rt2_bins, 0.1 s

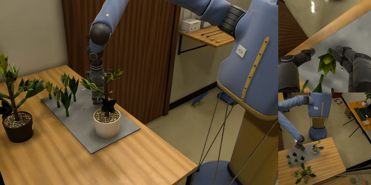R 774 -283 46, -7 -17 -98, 30 94 -18, 58, tips 0 -40 177, 15 40 178, -15 40 178. Base. Camera 1019 827 772, -33 -78 -53, -93 36 4

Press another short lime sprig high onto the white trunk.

0 128 128 129 128 128 128 161 128 128 128 128 128 128 128 128 128 128 128 128
